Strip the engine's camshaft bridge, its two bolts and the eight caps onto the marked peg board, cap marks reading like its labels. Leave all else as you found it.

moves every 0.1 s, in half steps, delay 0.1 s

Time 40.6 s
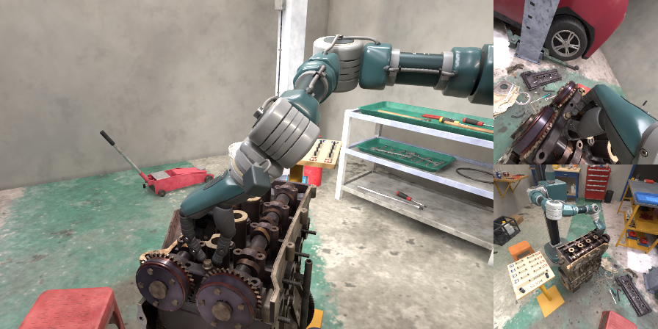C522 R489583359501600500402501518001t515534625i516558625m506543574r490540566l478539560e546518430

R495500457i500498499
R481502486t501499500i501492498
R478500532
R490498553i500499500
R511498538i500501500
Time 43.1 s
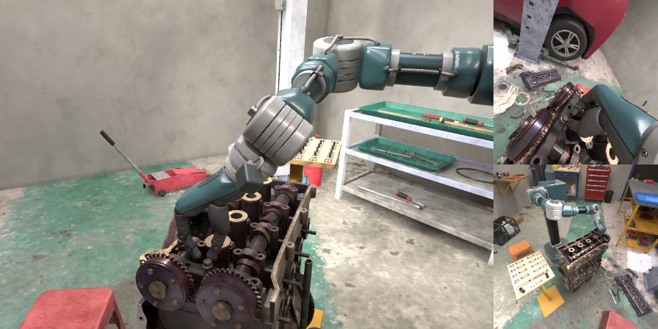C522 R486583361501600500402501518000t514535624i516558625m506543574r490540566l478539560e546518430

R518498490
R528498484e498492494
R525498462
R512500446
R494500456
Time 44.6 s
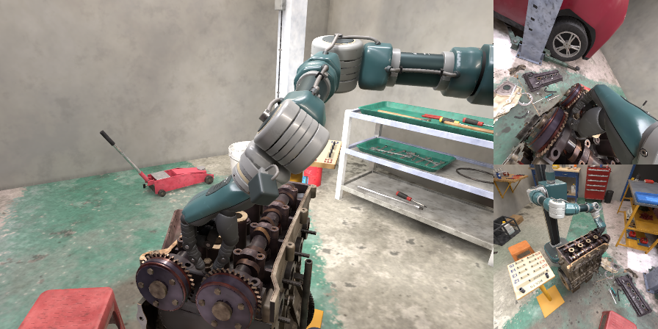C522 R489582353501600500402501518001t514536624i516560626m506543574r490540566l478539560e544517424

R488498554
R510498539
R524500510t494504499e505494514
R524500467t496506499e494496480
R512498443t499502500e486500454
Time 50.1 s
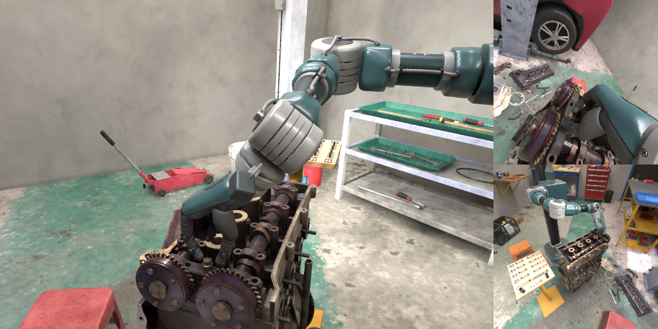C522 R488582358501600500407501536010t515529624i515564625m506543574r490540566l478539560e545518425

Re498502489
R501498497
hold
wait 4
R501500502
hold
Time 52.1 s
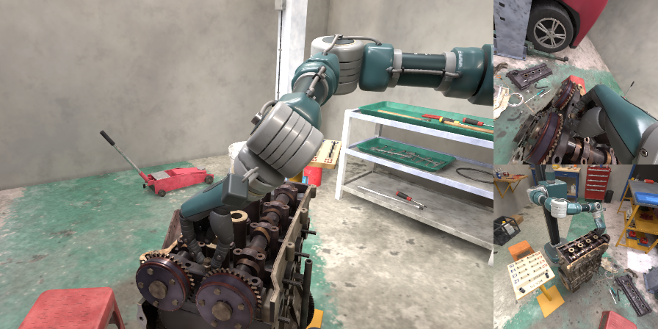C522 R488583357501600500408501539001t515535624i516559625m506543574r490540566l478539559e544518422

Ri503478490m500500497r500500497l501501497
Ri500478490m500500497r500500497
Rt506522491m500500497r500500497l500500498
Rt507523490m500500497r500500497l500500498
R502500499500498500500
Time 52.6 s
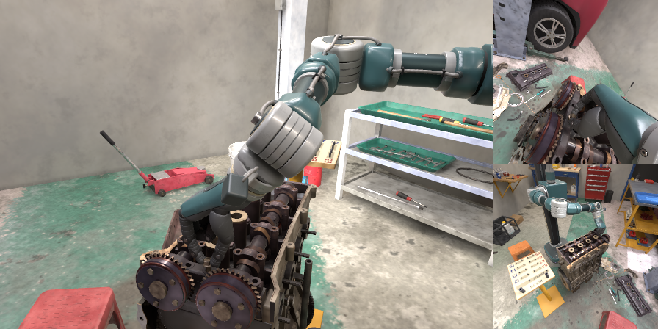C522 R488582357501600500408501539000t513537624i516558625m506544568r490540561l479540555e544518422

R502498499500492500500m500500497r500501497l500501498
R502494499500486500500
R502492499500484500500m500500497l500501498
R502490499500488500500m500501498r499501499
R501486497
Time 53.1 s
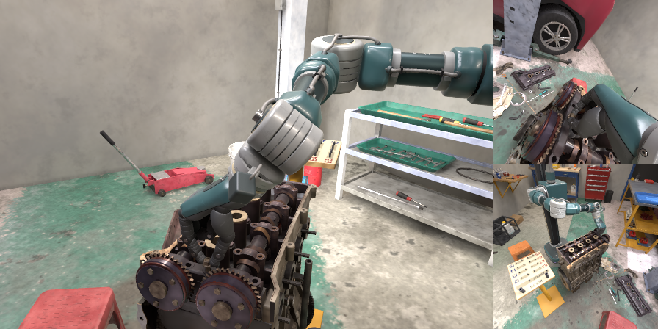C522 R488582357502600500405501532000t516537624i516558625m506544565r490541557l478541552e544517424

R501482497
R502484499t503523490m500501499r500502499l500501499
R502490499
hold
hold
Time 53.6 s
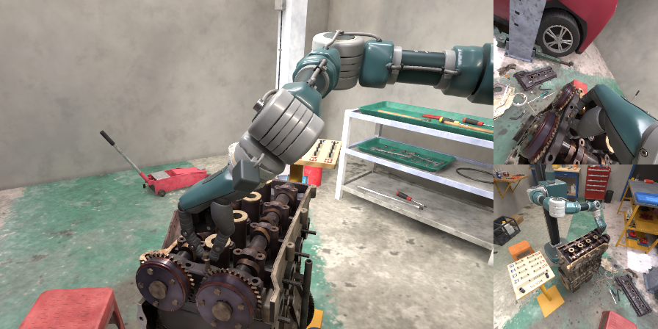C522 R488579357501600500404501529000t517537624i516558625m506545563r490543556l478542551e545516425

hold
R502486499t502520492i504480492
R503472501t501518493i503482493
R503450508t501516494i501483493
R506436520t503515495
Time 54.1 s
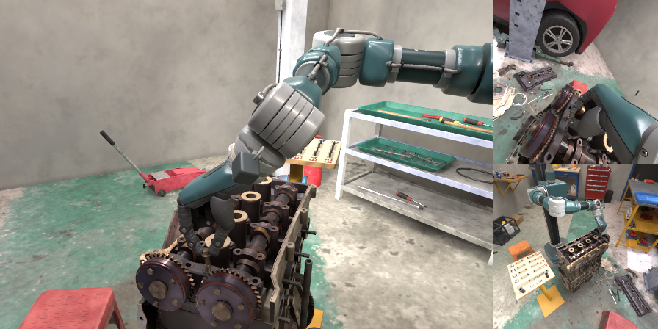C522 R488576357501600500404501529000t515537623i520558625m506545562r490543556l478542551e545514425

R513432554t504515495i502485494e522458550
R521440592
R527458622t503515495i502486495
R529476632e564492612
R529488632503500501500e572494606
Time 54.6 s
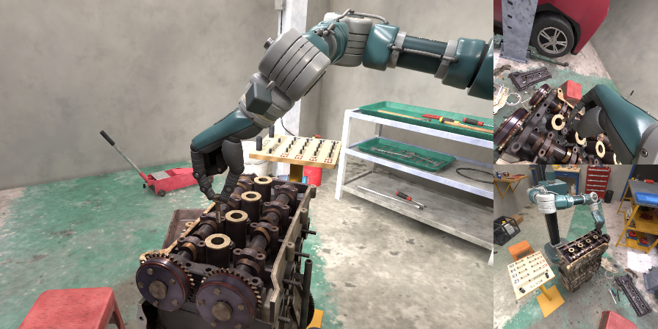C522 R492562374501600500404501529000t516536624i516558625m506545562r490543556l478542551e553506442

R529494632t502514495e581500602
R529500632e588510597
R529500632500500500500e595512590
R529498632e597516579
R530498634e604516572
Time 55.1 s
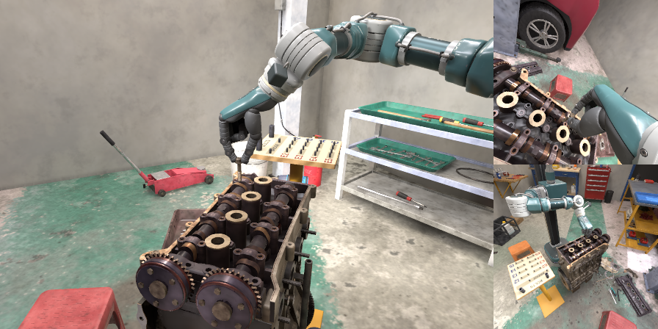C522 R500560409501600501404500529000t516537624i516558625m506545562r490543556l478542551e574507468

R529498632e605518562
R529500632503500501500e601516550
R529498632e597518540
R530498634e597516533
R530498634e589514524
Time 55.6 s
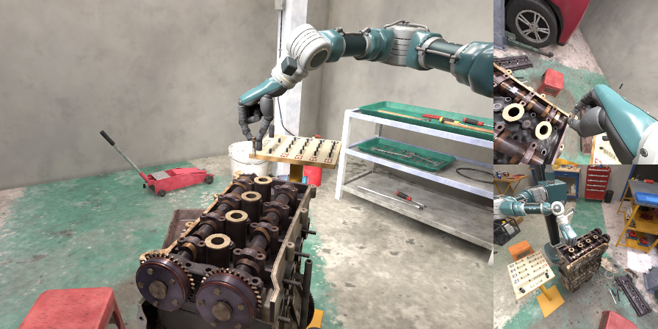C522 R507560444500600501404500529000t516537624i516558625m506545562r490543556l478542551e601511482

R528500633t501513495e580516518
R528500631501500502500e568514512
R528502626
R526504613
R521506592
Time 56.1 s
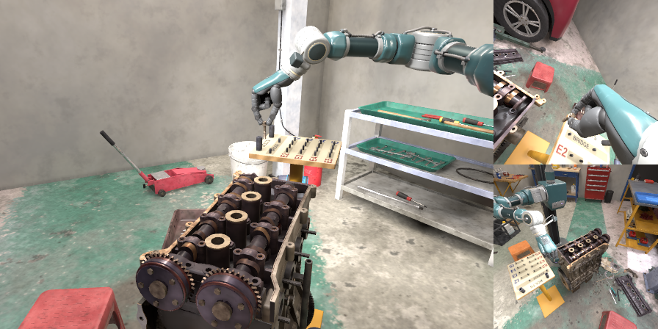C522 R515561479499600501404499529000t516537624i516558625m506545562r490543556l478542551e620515486

R514508560
R508506533
R503504512
hold
hold
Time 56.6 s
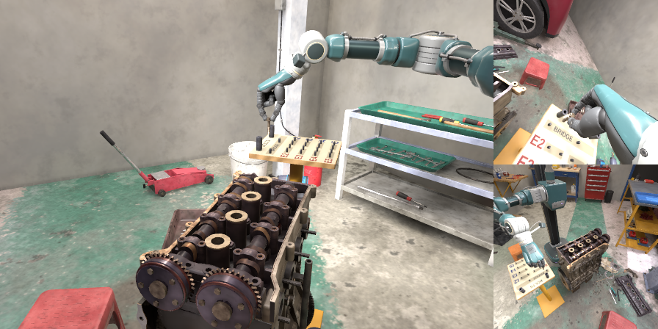C522 R518563494499600501404499529000t516537624i516558625m506545562r490543556l478542551e624517487

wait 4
R502498496
hold
hold
R501498497
hold
R501498497501502504500
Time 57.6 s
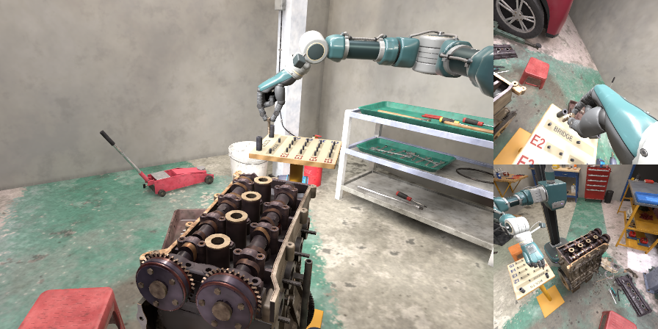C522 R518563494499600502404499529000t516537624i516558625m506545562r490543556l478542551e624517487

R503500498503504519500
R506502498507506532500
R504504499507504532500
R497504499507502524500
R492504498505500518500
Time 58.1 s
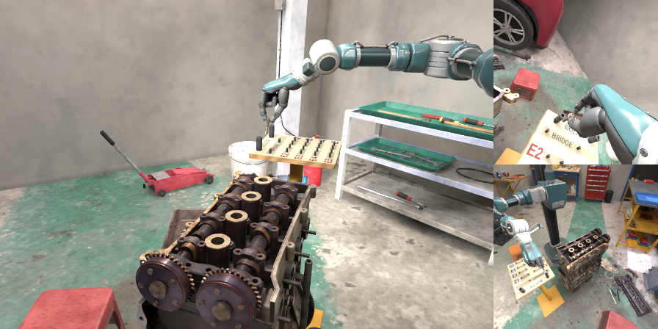C522 R518563494480598506407480532000t516537624i516558625m506545562r490543556l478542551e632519487

R492506498506500515500
R494506499505500518500
R497508499507500522500
R497506499507500517500
R499506498504500509500t501513496
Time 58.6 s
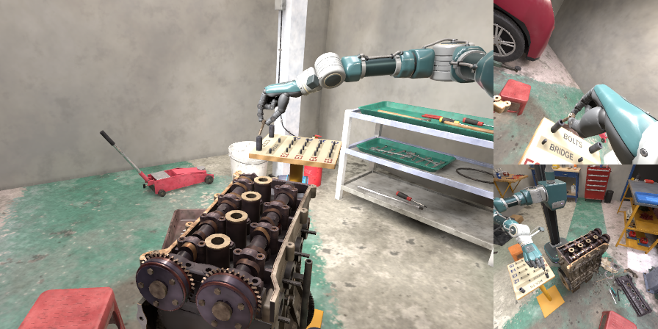C522 R515565495464592512413462530000t516537624i516558625m506545562r490543556l478542551e636521486

R501506497
hold
R502502496
R505502497
R507502496
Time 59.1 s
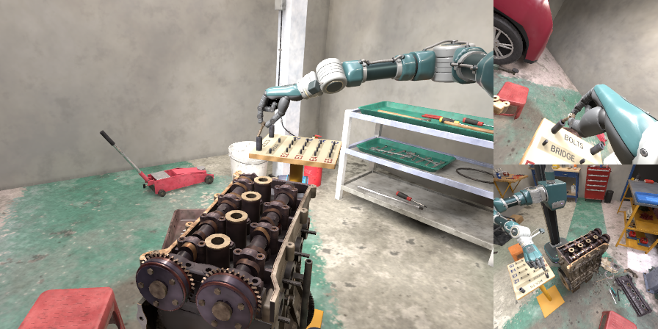C522 R515566495462592512413461530000t515536624i516558625m506545562r490543556l478542551e636521486

R509500496
R505500497498500494500
R496498501495500486500
R487496502493500478500
R485496503492500474500
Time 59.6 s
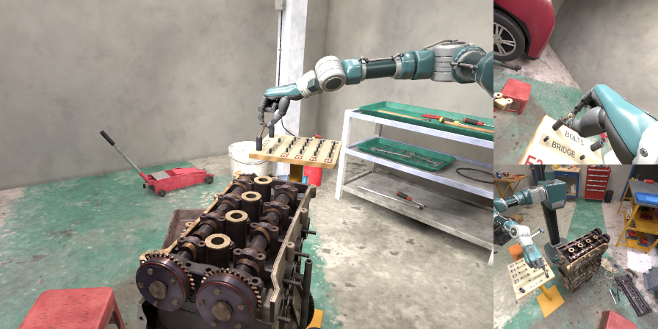C522 R515567495470595509410469531001t515536624i516558625m506545562r490543556l478542551e634521486

R487496502493500476500
R487498502493500478500
R487500502494500480500e460484498
R487502502494500480500e457482498
R491502501495500482500
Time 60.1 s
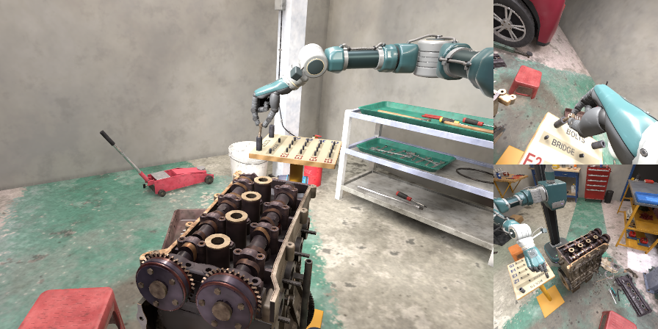C522 R512567496488599503406488532000t515536624i516558625m506545562r490543556l478542551e625519487

R496500501
hold
hold
hold
R501508497
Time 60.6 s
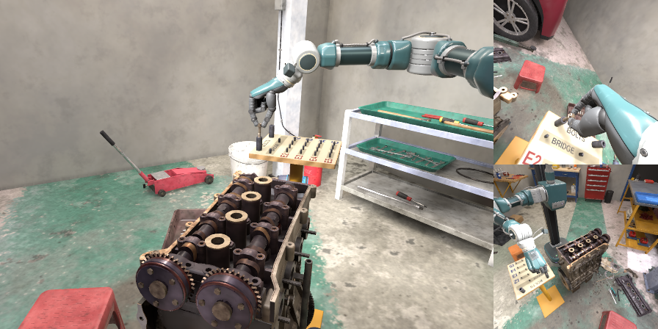C522 R512568496494600501406494532000t515536624i516558625m506545562r490543556l478542551e620517486

R501520497
R501526497
R501524497
R502520496
R502516496
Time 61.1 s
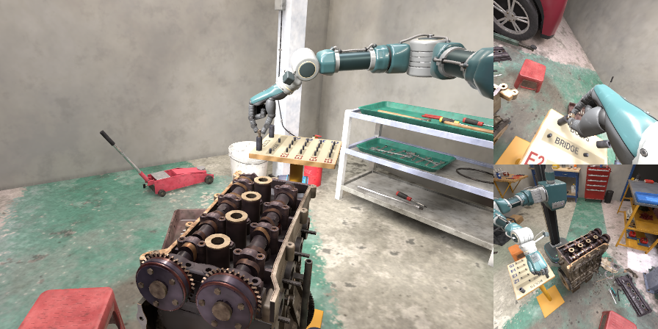C522 R511573496494600501406494532000t515536624i516558625m506545562r490543556l478542551e620518486

R501510497
R501506497
R501502497
hold
hold
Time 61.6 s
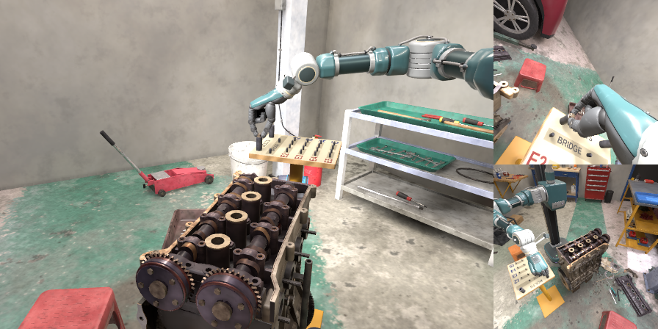C522 R511575496494600501406494532000t515536624i516558625m506545562r490543556l478542551e620519486

Rt501510497i502489496
Rt500503499i501496499
Rt500499500i500501500
Rt500499500i500501500
Rt500498500i499502500
Rt500498500i499502500
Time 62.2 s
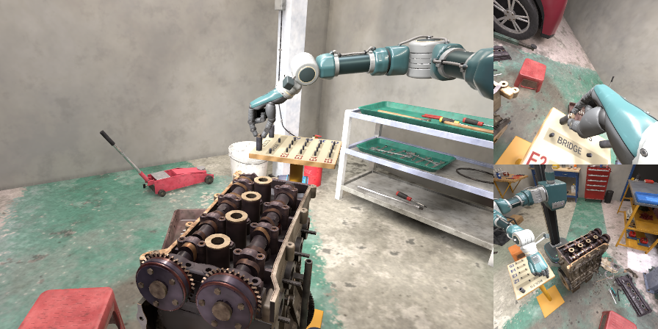C522 R511575496494600501406494532003t515534624i516560625m506545562r490543556l478542551e620519486

Rt500494500i499505500m500500502r500499501l500499501
Rm500497504r500499502l501497503
Rm500499504r500498506l500499504
Rm500499507r500499504l501498504
Ri500501500m500501505r500497504l501499505
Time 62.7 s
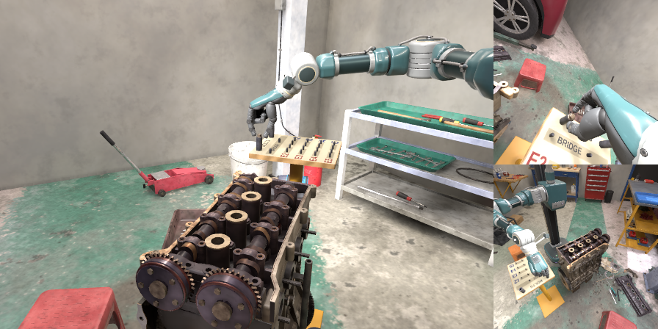C522 R511575496494600501406494532011t515528624i515565625m506544566r490541560l478540554e620519486

Rm500500503r500498504
Rm500500502l500500504
R502494499m500500502l500500502
R502488499m500500502r500501501
R501480497m500500502r500501501
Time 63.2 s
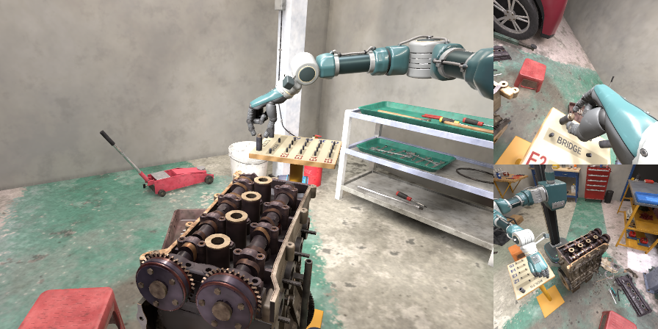C522 R511575496494600501406494532012t515528624i515566625m507544572r490539565l479539559e620519486

R502476496m500500502r500501501
R502482496
hold
hold
hold
R498490489t500505500i500495500
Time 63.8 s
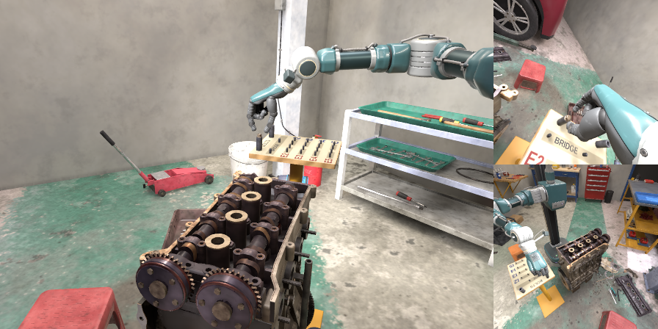C522 R512571496494600501406494532012t515528624i515566625m507543574r490540566l479539559e620518486

R493480476499498498500
R480478441i501495500
R469486408499498496500t500502500e458488495
R459492383499496496500t500504499i501495499e443484490
R458494374498496494500t500501500i500498500e429482485
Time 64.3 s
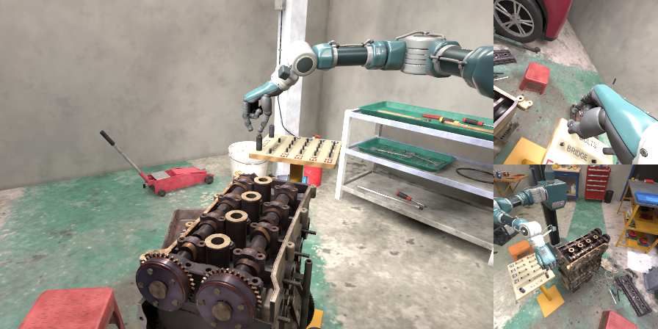C522 R507568482496600500405496531004t515533624i516560625m507544574r490540566l479539559e615517486

R456496371498496494500t500502499i500497499
R456496371498496494500t501507498i501493498m500500498r500500498l500500498
R457498369499496491500t499500500i500499500m500500501r500500501l501500500
R457498369499496491500t500504499i500496499m500500499r500500499l500500499e407484459
R455498369497496492500t500508497i501492497m500500497r500500498l500501498e403484450
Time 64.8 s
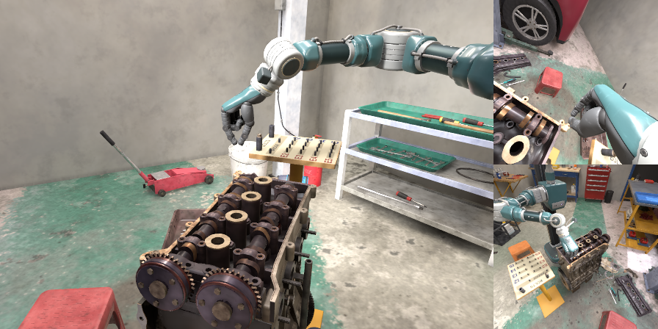C522 R495567450503600499404503527000t515538623i517555624m507543574r490540565l479539559e595513480

R455498369498494494500t500498501i500501501m500500501r500500501l500500501e406488443
R456498371497494492500i499506502e409492436
R456498371499496491500m500500502r500500502l500500502
R456498371500496493500m500500501
R456500371498494494500
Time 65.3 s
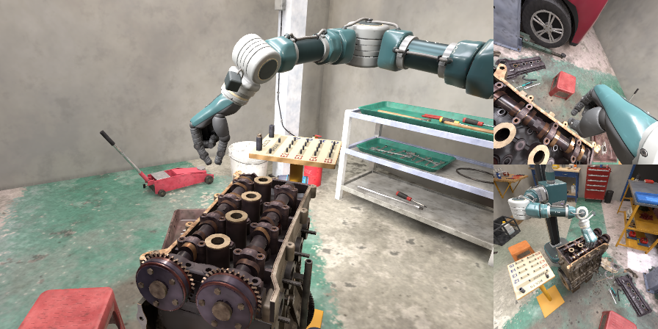C522 R483567417511599498403511523000t515536624i516558625m507544574r490540566l478539560e571510465

R456500371498496494500e422502403
R456504371498496494500e429500396
R457512369498496494500e438504390
R459524378499496496500
R465540395501498497500
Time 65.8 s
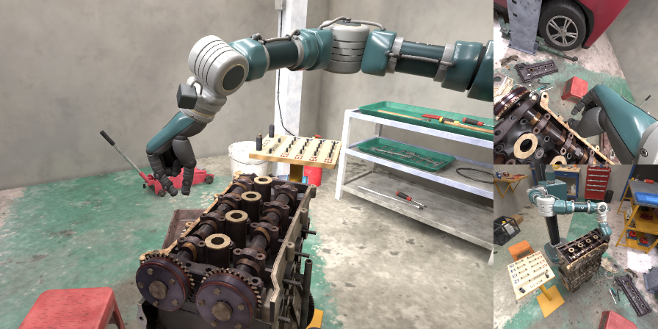C522 R470570380517598497403518519000t515536624i516558626m507543575r490540566l478539560e548511433

R473552417499498498500
R484550448
R492544474e492544474
R499532491
R501524494
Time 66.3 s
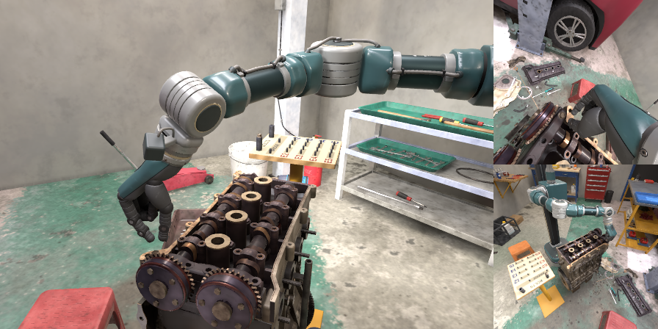C522 R466581368518598497403519518000t515536624i516558626m507543575r490540566l478539560e543519421

R501512497e502522499
hold
hold
hold
hold
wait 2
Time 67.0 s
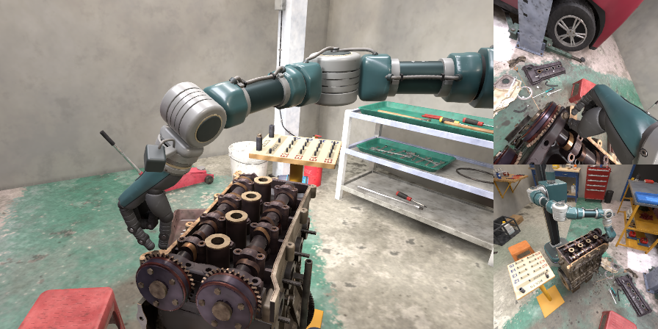C522 R466583368518598497403518518000t515536624i516558626m507543575r490540566l478539560e543523421

R503498501
hold
R503500501
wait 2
R508498494
R514496485
R516496463
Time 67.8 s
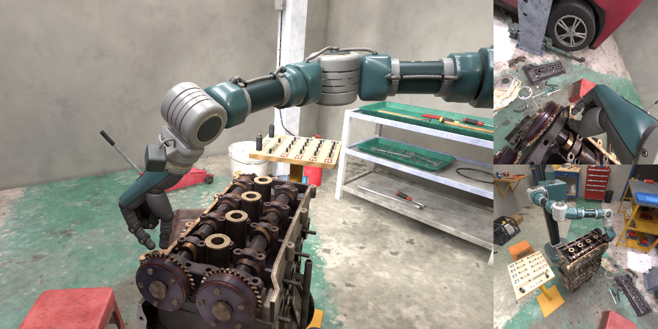C522 R466584368518598497403518518000t515536624i516558626m507543575r490540566l478539560e544523421

R510498447
R494502458
R482506484i501493498
R480504531i501495499
R490502553
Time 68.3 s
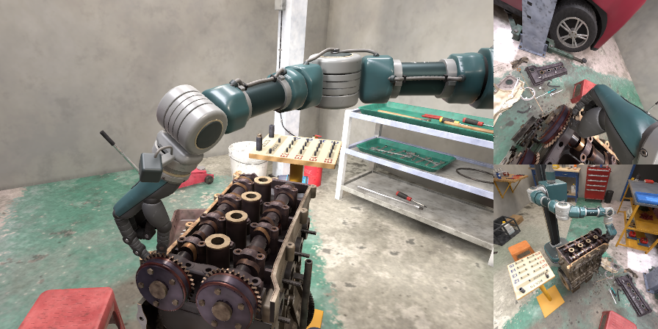C522 R466583360518598497403518518001t515535624i516559626m507543575r490540566l478539560e542524415

R510496539500500500500i500500501
R524496510t494504499
R525498469i500501500e496492491
R513496448t500501500
R494500456
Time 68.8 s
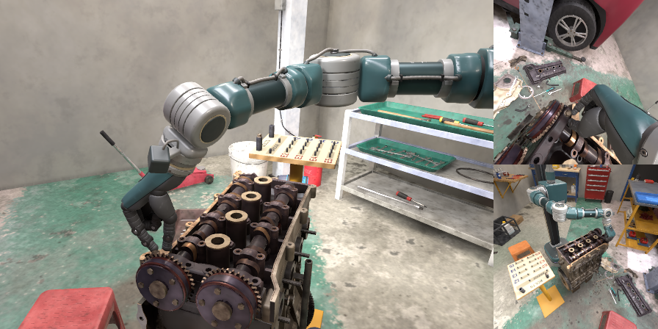C522 R468583366518598497403518518001t514536624i515560626m507543575r490540566l478539560e543523420

R480504482i501493498
R479504529
R490502553i500498499
R511498541t499500500i500499500
R525498512i500501500
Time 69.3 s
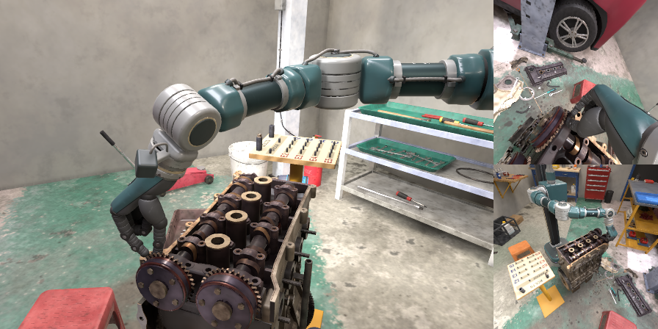C522 R464583364518598496403519517002t521533625i516557625m507543575r490540566l478539560e543524417

R525500469t496502499
R513496445t499501500
R494500456
R482504484t501499500i501493499
R480504531e498500501
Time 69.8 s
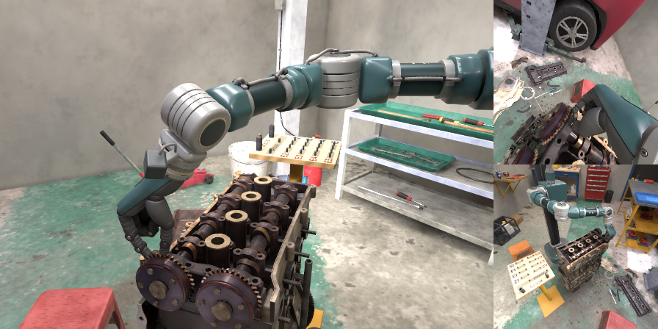C522 R467583360518598497403518518002t514536624i515562626m507543575r490540566l478539560e543524416

R488502554i500498500e507498532
R509496542e507496539
R523496513t495505499i500501500e506498527
R525500466e497500492
R513496445t500501500
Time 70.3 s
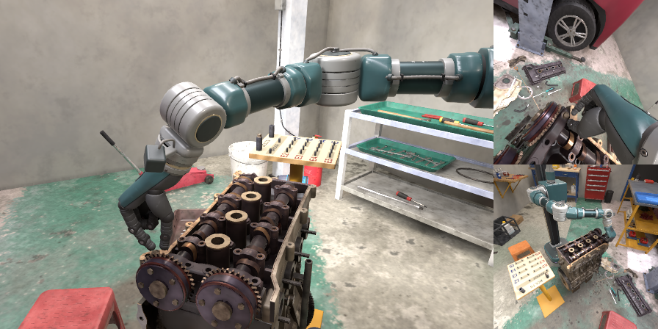C522 R467584367518598497403519518001t515535624i516557625m507543575r490540566l478539560e544524421

R494502456
R483504482i501494499
R480502528i501495499
R488502554
R508498540
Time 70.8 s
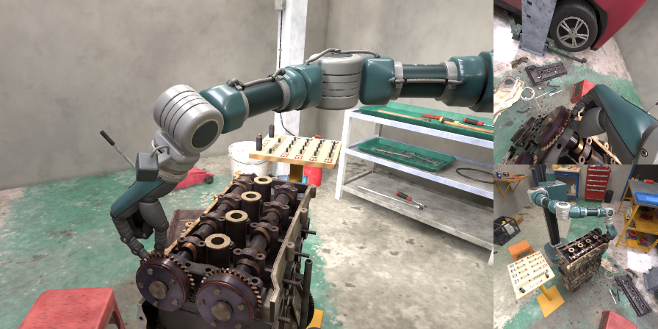C522 R465584362518598497403519518001t515535624i516558625m507543575r490540566l478539560e542524415

R523498513t494504499i499501500
R523498470t496505499
R513496445t499501499i500501500e494494463
R494500456t501500500i500499500
R482504484t501499500i501493499
